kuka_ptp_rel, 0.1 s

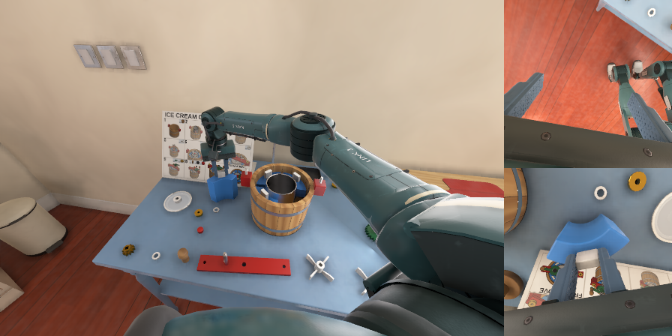R joints 86 16 -95 47 -88 83 43, 618 -156 133, 0 1 -100, 20 98 1, 28. L joints -21 124 29 111 121 -83 15, 387 328 331, 0 1 -100, -33 -94 -1, 110. Torso joints 367. Base. Head -26 39. Camera 107 -37 566, 70 -34 -63, -44 -90 0

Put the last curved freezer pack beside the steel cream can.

R: PTP_REL {A1 0.70, A2 0.67, A3 0.16, A4 1.33, A5 0.14, A6 0.64, A7 -0.87}
R: GRIP(16.7)
L: PTP_REL {A1 0.11, A2 -0.08, A3 -0.03, A4 0.09, A5 -0.03, A6 -0.03, A7 0.03}
